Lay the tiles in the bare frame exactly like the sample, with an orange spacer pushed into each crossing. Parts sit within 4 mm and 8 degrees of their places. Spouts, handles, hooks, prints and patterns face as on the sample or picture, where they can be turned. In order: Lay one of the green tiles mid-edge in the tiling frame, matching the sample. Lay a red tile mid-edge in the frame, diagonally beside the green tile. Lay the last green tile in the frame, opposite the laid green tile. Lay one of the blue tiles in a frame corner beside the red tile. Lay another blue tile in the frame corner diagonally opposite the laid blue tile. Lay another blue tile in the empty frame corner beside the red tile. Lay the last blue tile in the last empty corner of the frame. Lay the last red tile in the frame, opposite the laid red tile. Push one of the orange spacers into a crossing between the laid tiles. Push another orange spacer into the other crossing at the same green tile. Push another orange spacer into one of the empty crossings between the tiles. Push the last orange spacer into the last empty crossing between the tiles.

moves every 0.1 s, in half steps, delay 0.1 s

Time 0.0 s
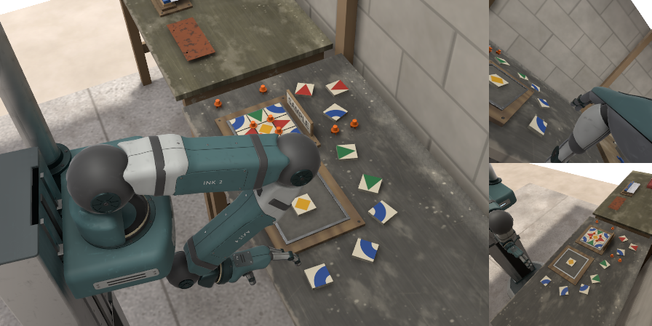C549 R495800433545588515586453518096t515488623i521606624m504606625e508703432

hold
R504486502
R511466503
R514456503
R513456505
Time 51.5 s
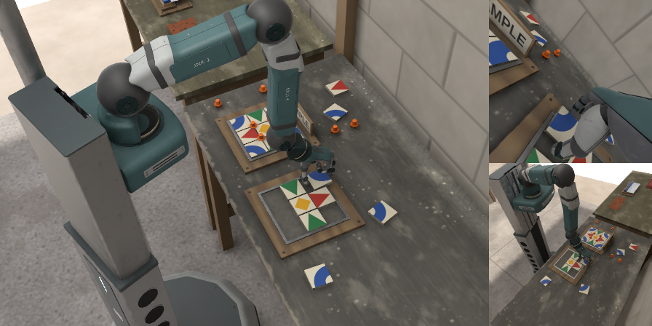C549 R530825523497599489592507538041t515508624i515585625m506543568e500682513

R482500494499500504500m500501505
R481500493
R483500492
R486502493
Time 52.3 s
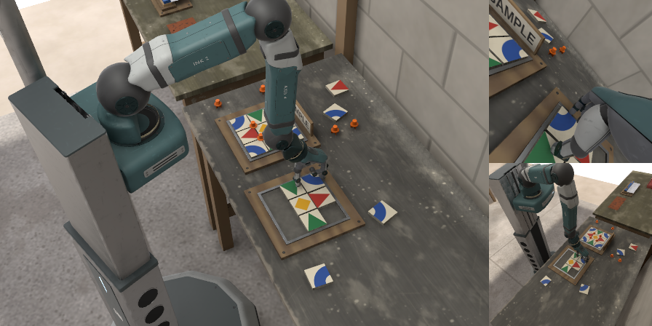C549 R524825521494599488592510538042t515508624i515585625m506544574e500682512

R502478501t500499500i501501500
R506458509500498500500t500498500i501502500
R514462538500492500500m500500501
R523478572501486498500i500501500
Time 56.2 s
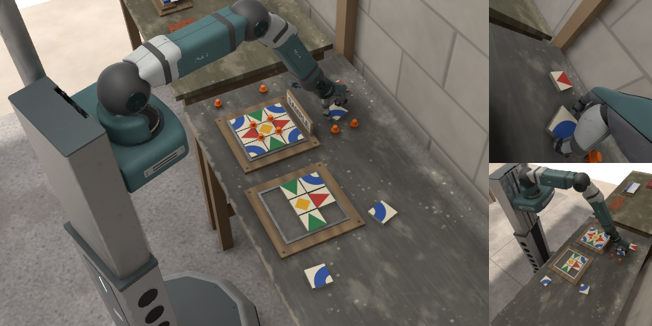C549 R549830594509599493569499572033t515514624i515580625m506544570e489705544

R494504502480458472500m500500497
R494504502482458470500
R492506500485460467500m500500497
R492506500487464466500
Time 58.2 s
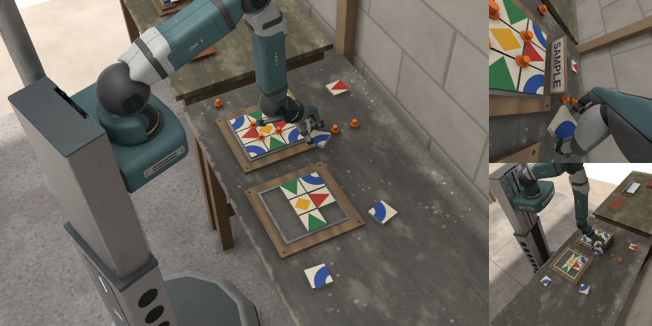C549 R531816549539589475547504588034t515514624i515580625m506545564e492679531

R465514402500520506500
R464502398500524506500
R466496397500526506500
R464496398500526506500
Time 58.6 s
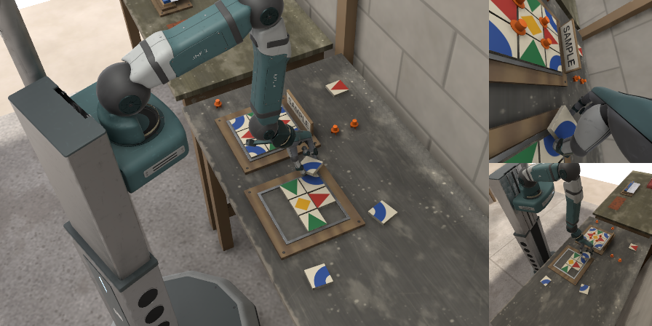C549 R523820528531590470560506579034t515514624i515580625m506545564e497681521

R464496396500528506500
R464496396502530506500
R464494396502532506500
R464494396502534506500
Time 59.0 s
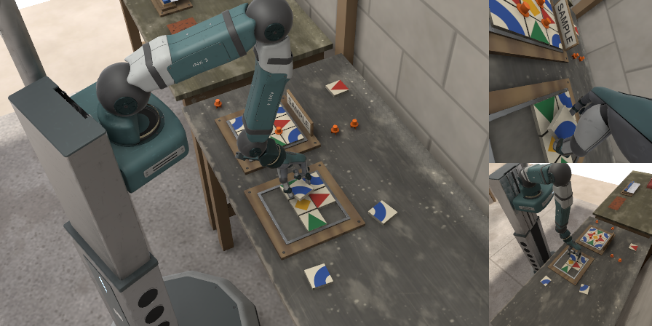C549 R513819504518592465577509563034t515514624i515580625m506545564e501680502

R466496397502536506500
R468498405502534506500
R478508431501524504500
R487518458499514502500
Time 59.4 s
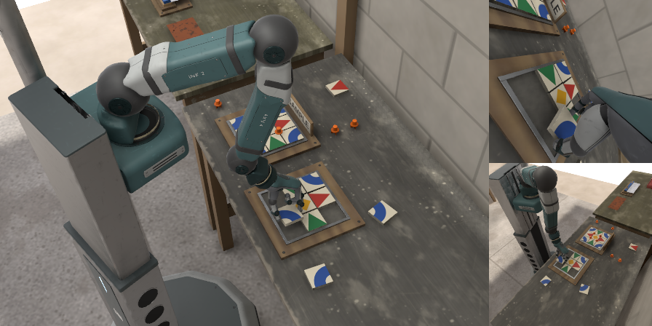C549 R505819484505593464590511542034t515514624i515580625m506545564e502681485

R495514481
hold
R499500498
hold
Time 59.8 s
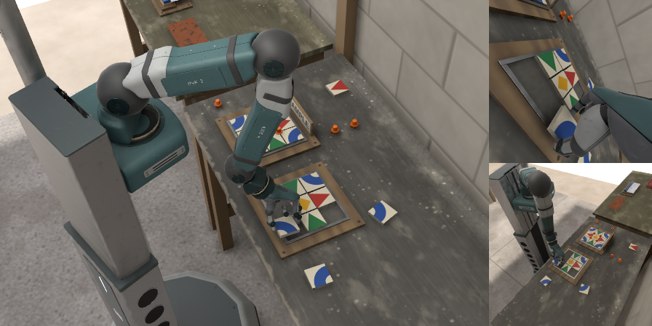C549 R504821481503593463592512538034t515514624i515580625m506545564e502683483

R500502500
R500514500500502500500
R500524500
R500522500
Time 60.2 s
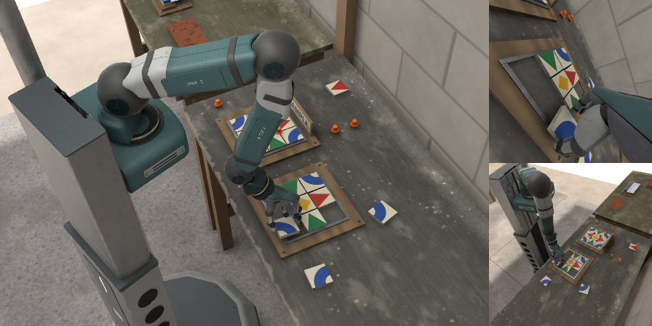C549 R504823481503593463592512538034t515514624i515580625m506545564e503684483

R500516500
R500510500
Rt501508499i500492499m500500499
R498502501500500500500t500503500i500497500
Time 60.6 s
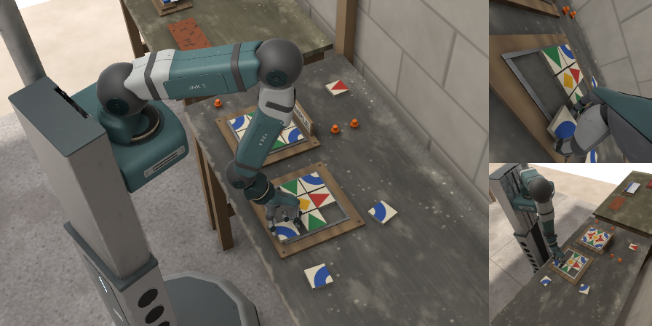C549 R504826480503593463592512538034t515514624i515580625m506545564e504688483

R500500500t500499500i500501500m500500501
Rt500497500i501503500m500500501
R499500498499500498500t500496500i501505500
R498498499499500490500
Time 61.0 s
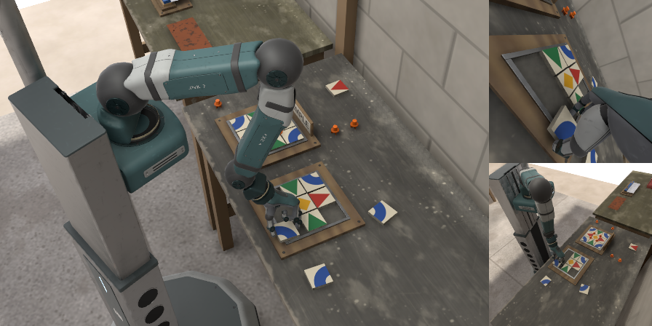C549 R504826481503593463592512538037t515511624i515581625m506545564e504689483

R494496500497500480500
R494494500497498472500m500499504
R494494500496498468500m500499507
R501496502497498474500m500499507
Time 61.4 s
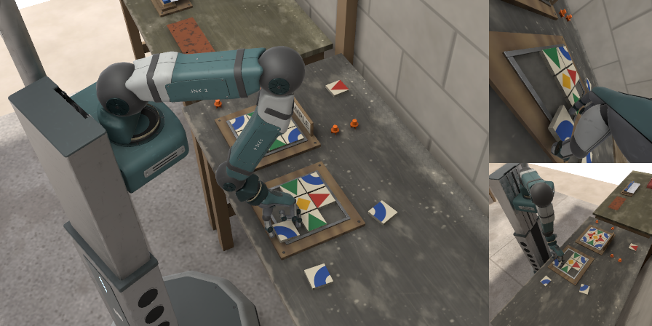C549 R504825480518590461592498538041t515508624i516585625m506544566e505698482

R509500504500500484500m500500506
R516502506502500493500
R521502509
R521500509502498501500
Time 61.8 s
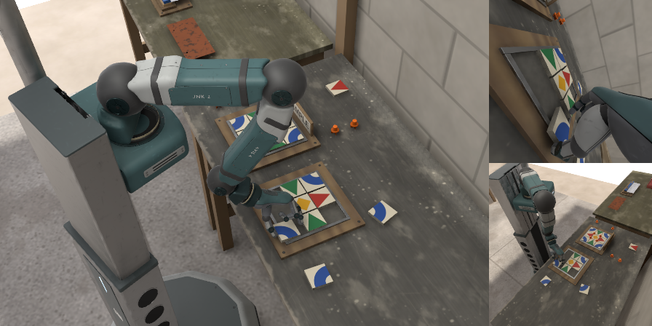C549 R506825481528588461592488538041t515508624i516585625m506544573e506701484

R517500508502500501500
hold
R502500501
hold
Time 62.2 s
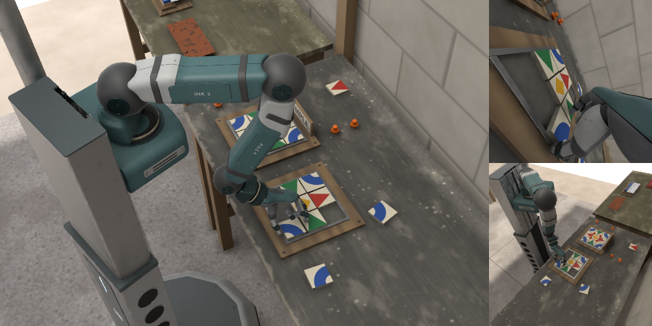C549 R509825483527589463592488538041t515508624i516585625m506544574e506699485

hold
R502500501m500500501
R504500501501500502500
hold
hold
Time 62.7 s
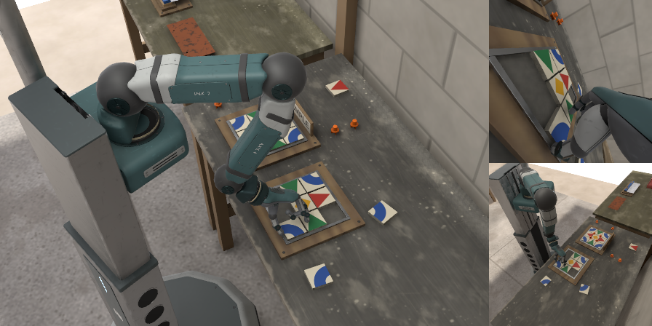C549 R510825483526589463592489538041t515508624i516585625m506544574e506699485

R501500502
hold
R500496500t500499500i499502500
R498480499
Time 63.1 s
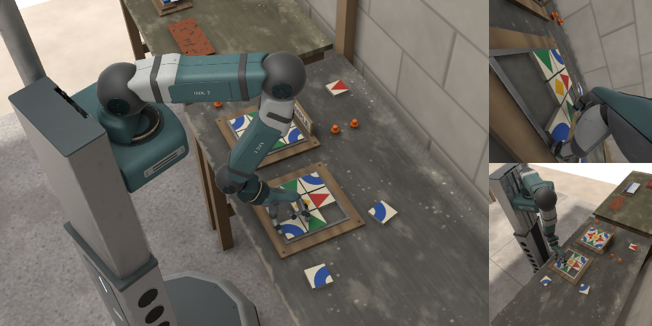C549 R510825483526589463592489538041t515508624i515585625m506544574e506699485

R498464492t500498500i500502500
R510468468492502500500
R525484439484504500500
R532498419480504501500
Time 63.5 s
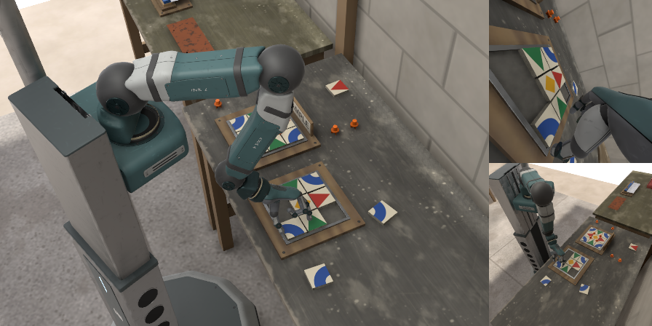C549 R511819478526588459592490538044t515506624i515587625m506544574e505692483

R534508412478504502500
R533512415478502502500
R531514421480502503500
R521518440488502503500
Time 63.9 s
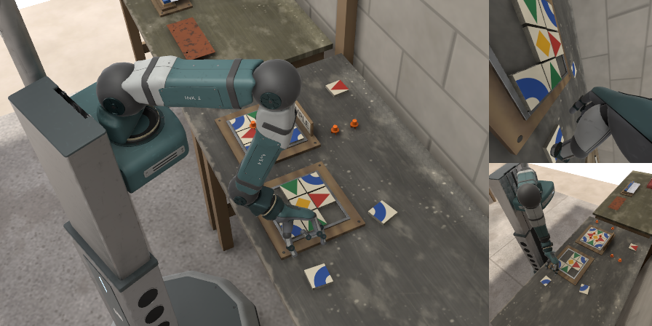C549 R519821460524580445593498537044t515506624i515587625m506544574e502691470

R513520463494504502500
R506514482
hold
R500500500
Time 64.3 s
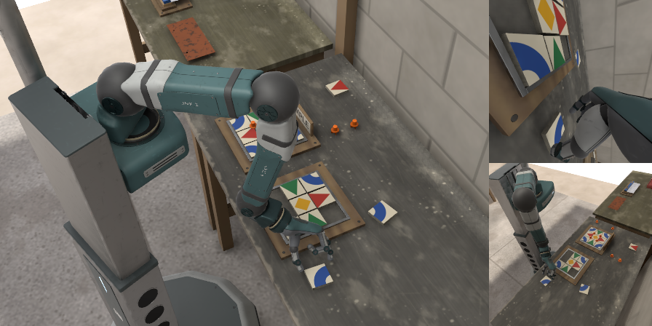C549 R521824453522578441594500535044t515506624i515587625m506544574e501694464

hold
R501502498
R503516489500502500500
R507528480500506500500i500499500
R508526477t500505500i500495500m500500499
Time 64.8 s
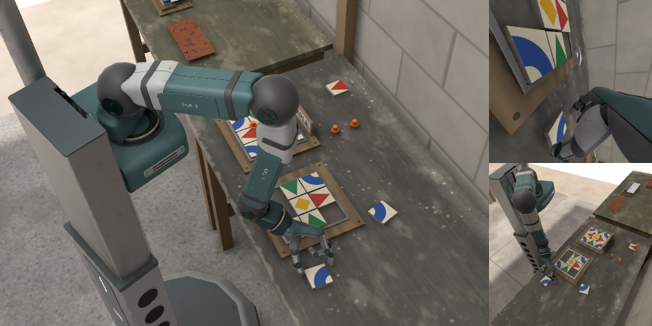C549 R522827450521578441594500533044t515506624i515587625m506544574e501697463

R507520481500504500500m500500499
R503512489i500495500m500499500
R499506496t501504500i500495500m500500501
R500504500t500504500i500495500
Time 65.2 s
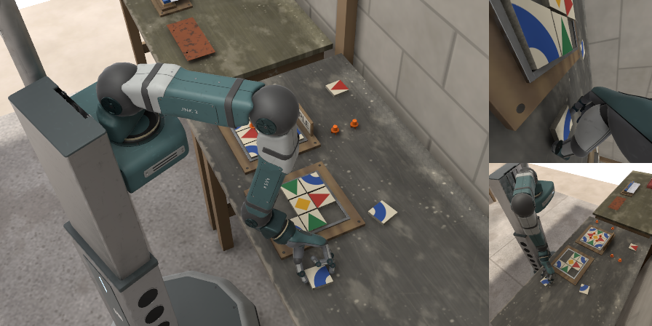C549 R523830447520578441595500532037t515511624i515582625m506543574e500699461

Ri499500500
Rt500502500i500497500m500500499
Rt501506500i501493500m500500497
Rt501509499i501488499
Ri501490499m500500497
R500500500502502499500t501512499i501489499m500500497
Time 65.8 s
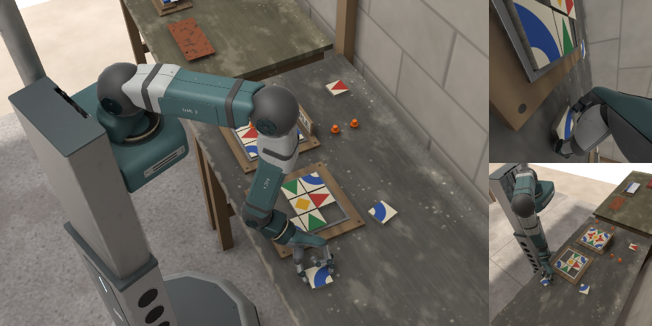C549 R523831448520578441595500532034t515512624i515579626m506544572e500700461

R501500498511508501500m500500497
R503498497520516505500m500500497
R503498495531526506500m500500497
R504498493537534507500
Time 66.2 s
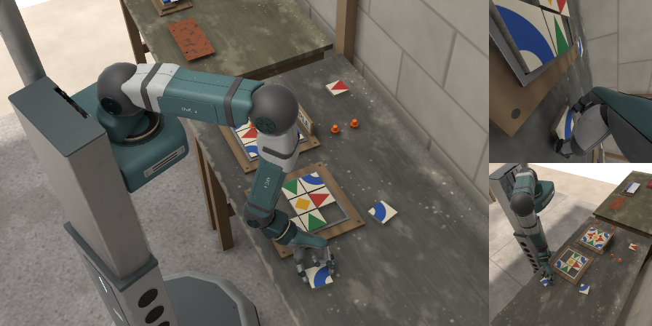C549 R523831447515583446597499526034t514513624i515579626m506544569e500698461

R504498493539538506500t503511499m500500497
R502498493538540502500
R500500494535542499500m500500497
R500502492532540498500
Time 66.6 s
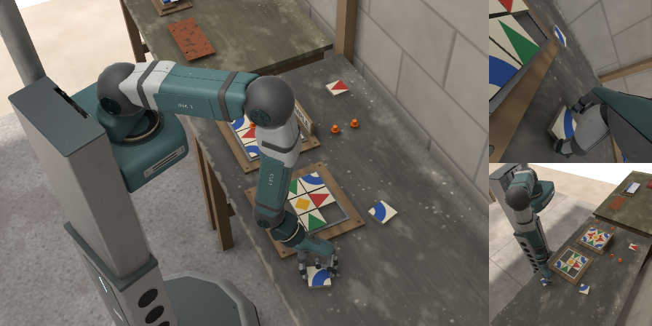C549 R523830447499596472600499494033t514513624i515579626m506544565e498690458

R500502494524532498500
R501500496516524498500t502511499m500501499
R499482496508512498500
R501464504502502499500
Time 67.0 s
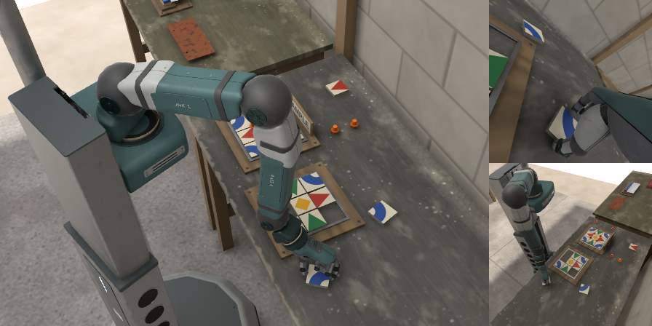C549 R523830447497599489596500472034t516513624i515579626m506544563e496688457

R511462532496488499500
R521468565491474496500
R529478583488466495500
R533486591488464495500
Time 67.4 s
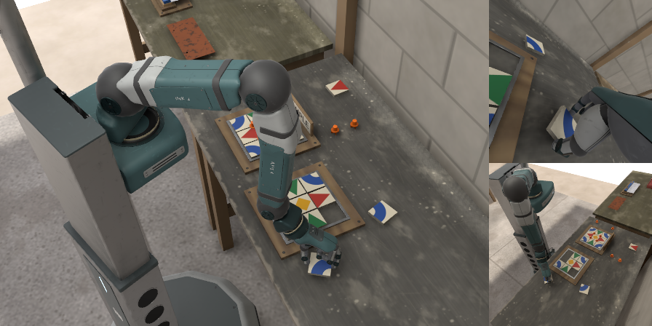C549 R526823453499599486598498481034t516513624i515579626m506545563e497683462

R532490595490464492500
R532492597490464492500
R532492597490464492500
R532492595489466490500t499511499
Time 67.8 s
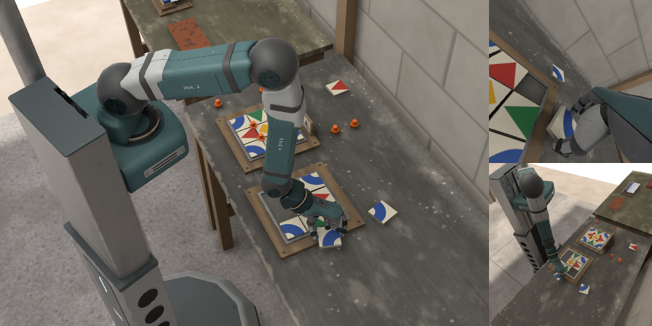C549 R534820475510597477599492512034t516513624i515579626m506545563e502682481

R529492592491468490500
R527494586492470492500
R518506561495480495500
R509518533497490497500
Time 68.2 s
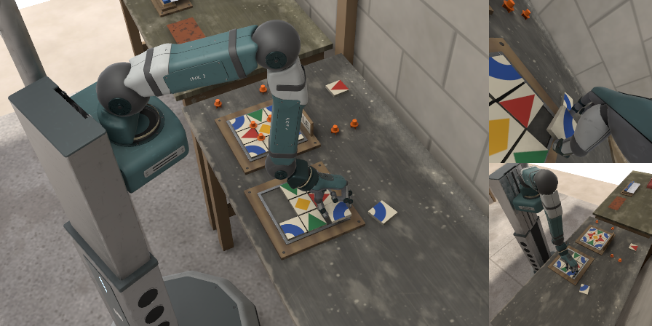C549 R540819493522594474593488536034t515513624i515579626m506545563e503684493

R504514514499496498500
hold
hold
hold
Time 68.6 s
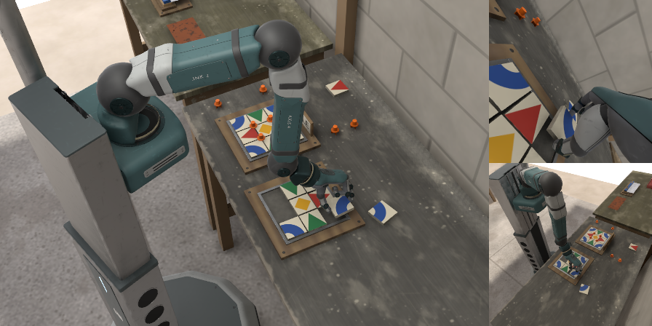C549 R541821496524594474592487538034t515513624i515579626m506545563e504686495

R498512501
R499524502
R501524502
R500516500
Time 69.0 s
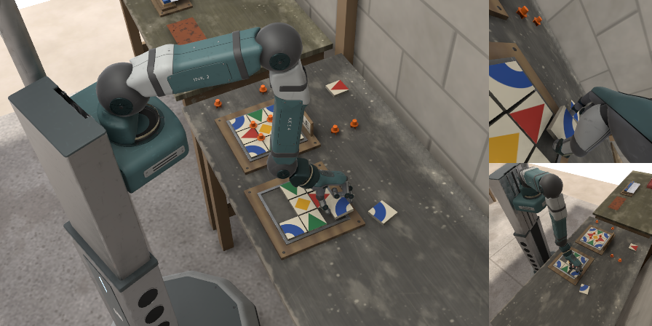C549 R541824496524594475592487538034t515513624i515579626m506545563e504689495

R500508500
R500504500t501508500i501491499
Rt500503500i500497500
R500500500t500499500i500501500
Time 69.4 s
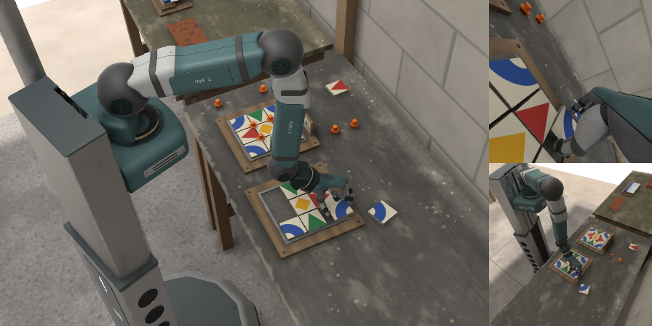C549 R541826496524594475592487538034t515513624i515579626m506545563e505691495

Rt500497500i500503500
R498498501t500495500i500505500
R500496500500500508500
R502496501501500518500t500498500i500503500m500499503
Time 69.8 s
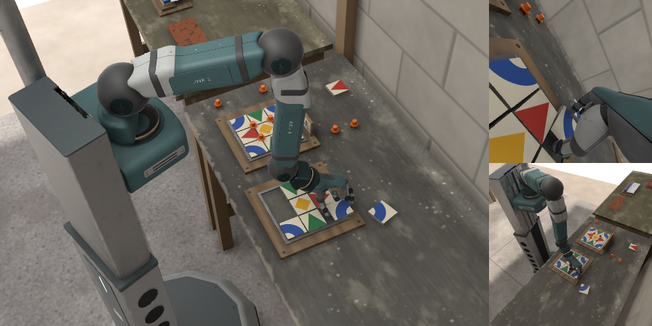C549 R541826496523594475592488538040t515509624i515583626m506545563e505690495

R506494500499500527500m500499506
R504492501498500532500m500500506
R498492499498500523500m500500506
R488496495499500513500m500500506
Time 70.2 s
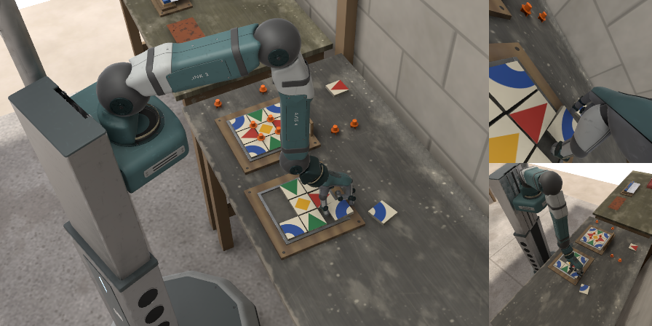C549 R541825496506596474592504538042t515508624i515585626m506544568e503684495

R481500493500500506500
R480502493499500502500
R481502493
R486500493
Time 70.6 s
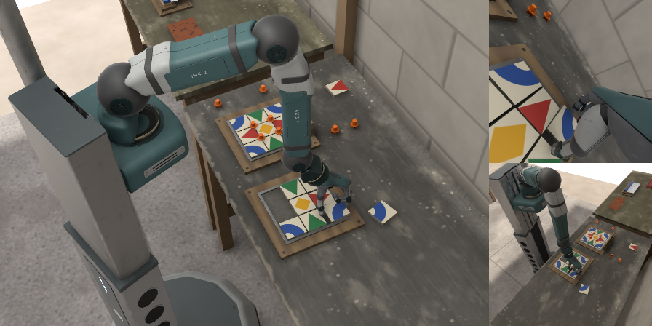C549 R537825495500596473592510538042t515508624i515586626m506544574e503683494

R491500496
hold
hold
hold
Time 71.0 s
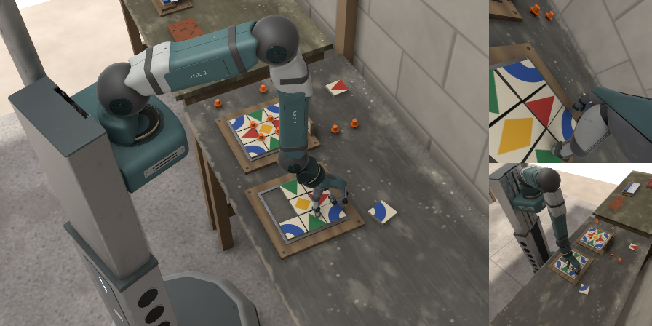C549 R535825494500596473592510538042t515508624i515586626m506544574e503682494

hold
R502480499t501499500i500501500
R509462502499498498500i500502500
R536466509493486489500
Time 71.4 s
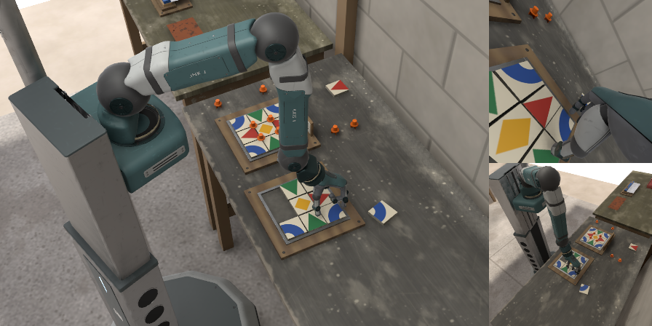C549 R536822494501596473592510538042t515507624i515586626m506544574e502681494

R564482516485474483500t500499500
R582498520482470478500
R588508520479468475500
R586512520479470475500
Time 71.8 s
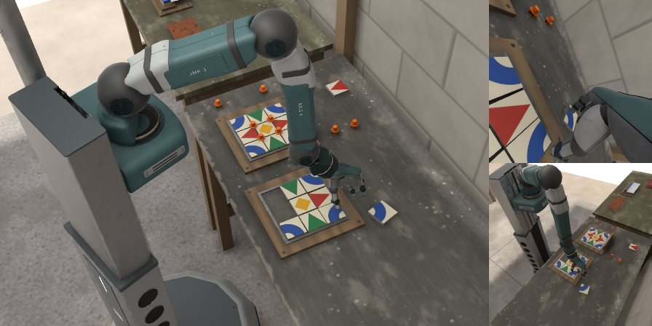C549 R553819497522590463583503556044t515507624i515587626m506544574e503683497

R580512520479474477500
R558518507485484483500
R532524496494494491500
R513516494
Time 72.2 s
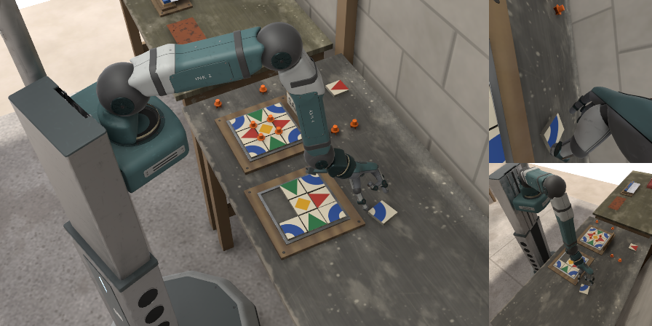C549 R566822499537582457575500566044t515507624i515587626m506544574e505690498

hold
hold
hold
R508518492500502500500
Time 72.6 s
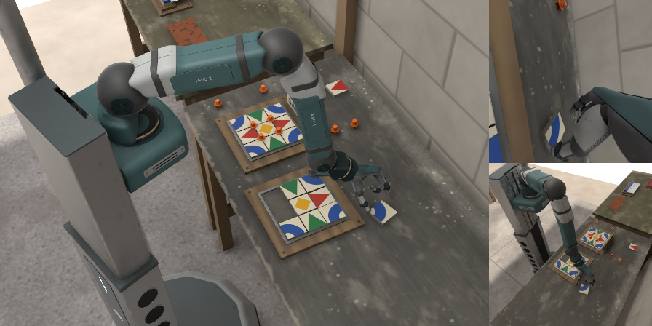C549 R567824498538582457575500566044t515507624i515587626m506544574e505693498

R516532481500504500500t500502500i500497500
R516532481500504500500t500504500
R511524487
R504514493500502500500t500504500i500497500
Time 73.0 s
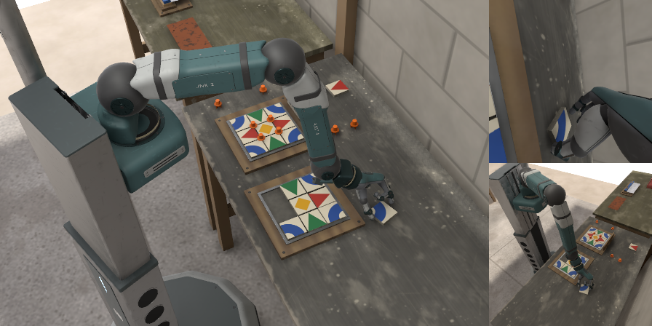C549 R570830495537582456577500564040t515510624i515585626m506544574e506700496

R501506498t500504500i500496500
hold
R500502500t500503500i500496500
Rt500499500i500496500
Rt500501500i500498500
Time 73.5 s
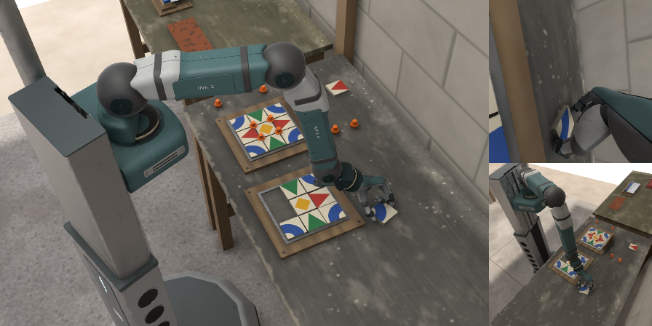C549 R570831495537582456577500564036t515512624i515581626m506544574e506701496

Rt501506499i501495499m500500499
Rt501511499i501491499m500500497
R500502500502502501500
R502500499510508506500t501511499i501489499m500500497
R503500497518518512500t502511499m500500497
R507498494525528516500i501488499m500500497
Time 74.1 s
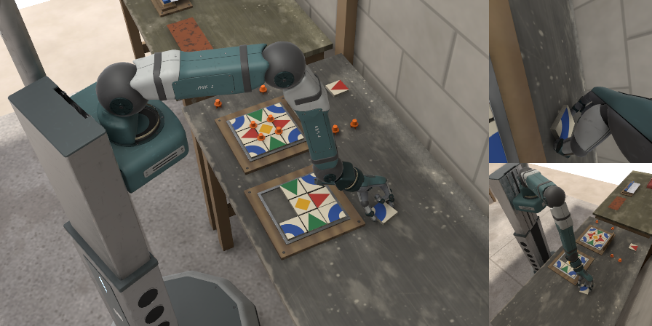C549 R570831495530586459581499558033t514514624i515580625m506544570e506700495

R507498494532536520500m500500497
R507500494536542519500
R505500495535544515500t503511499i501489499m500500497
R502502493534546512500
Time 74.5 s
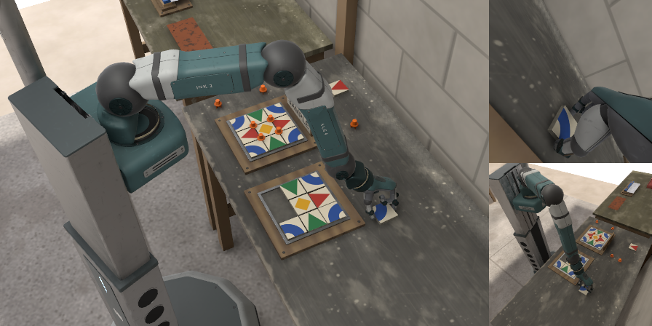C549 R571830494510596474593499536033t514514624i515580625m506544567e506698494

R504502493535548507500m500500497
R502504491534548503500
R500504492532544502500
R498504494525536502500m500501499
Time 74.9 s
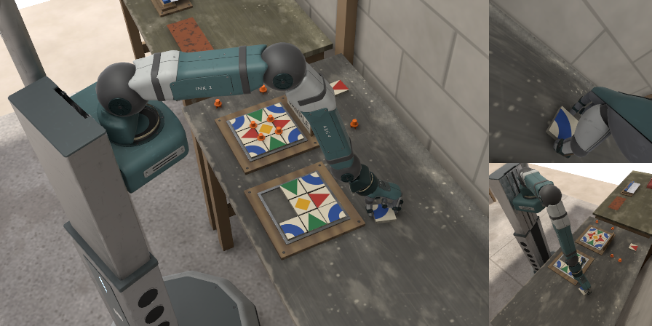C549 R571830494500600501600500498033t514514624i515580625m506544564e506698491

R499500496518526499500
R497482497
R492462500
R462456506496494501500
